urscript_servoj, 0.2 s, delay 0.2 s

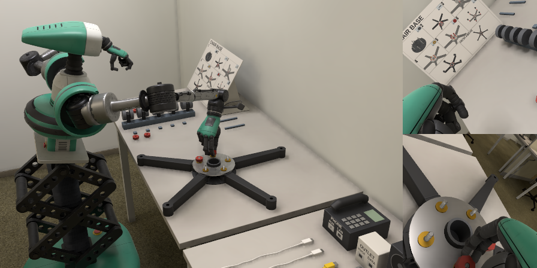R joints 120 34 -124 76 105 -107 172, 537 -290 64, 2 -1 -100, -73 -68 -1, 21, tips 14 29 124, 23 65 125, 6 65 124, -10 43 56, -22 41 51. L joints 111 123 -80 124 104 -70 -14, 356 462 182, 1 1 -100, -97 26 -1, 21, tips 17 -22 107, 17 -72 108, 7 -44 75, -9 -40 66, -22 -39 60. Torso joints 165. Base. Camera -54 -1736 954, 31 83 -46, 93 -37 -3
servoj([2.1020, 0.5862, -2.1579, 1.3227, 1.8278, -1.8758, 3.0036]) # right
rq_move(200) # right
set_thumb([0.014, 0.029, 0.124]) # right
set_index([0.023, 0.065, 0.125]) # right
set_middle([0.006, 0.065, 0.124]) # right
set_ring([-0.010, 0.043, 0.056]) # right
set_little([-0.022, 0.041, 0.051]) # right
servoj([1.9436, 2.1437, -1.3936, 2.1675, 1.8121, -1.2165, -0.2363]) # left
rq_move(199) # left
set_thumb([0.017, -0.022, 0.107]) # left
set_index([0.017, -0.072, 0.108]) # left
set_middle([0.007, -0.044, 0.075]) # left
set_ring([-0.009, -0.040, 0.066]) # left
set_little([-0.022, -0.039, 0.060]) # left
set_torso([0.165])
set_base([0.000, 0.000, 0.0000])

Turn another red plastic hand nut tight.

servoj([2.1325, 0.5623, -2.2271, 1.2953, 1.9047, -1.8493, 3.0159]) # right
rq_move(238) # right
set_thumb([0.017, 0.041, 0.120]) # right
set_index([0.023, 0.060, 0.123]) # right
set_middle([0.006, 0.061, 0.122]) # right
set_little([-0.021, 0.041, 0.051]) # right
servoj([1.9431, 2.1429, -1.3933, 2.1688, 1.8112, -1.2165, -0.2340]) # left
set_thumb([0.016, -0.022, 0.107]) # left
set_index([0.017, -0.071, 0.108]) # left
set_middle([0.006, -0.044, 0.075]) # left
set_ring([-0.010, -0.040, 0.065]) # left
set_little([-0.021, -0.039, 0.059]) # left
